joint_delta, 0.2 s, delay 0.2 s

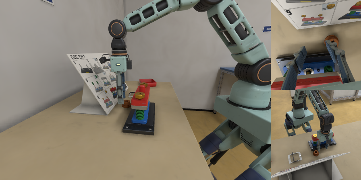R joints 8 35 3 79 -2 66 1, 592 -63 72, 0 0 -100, -11 -99 0, 60. Torso joints 254. Base. Camera 565 467 272, -7 -95 -30, -100 7 -1

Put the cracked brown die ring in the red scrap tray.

R519492497514502494481500
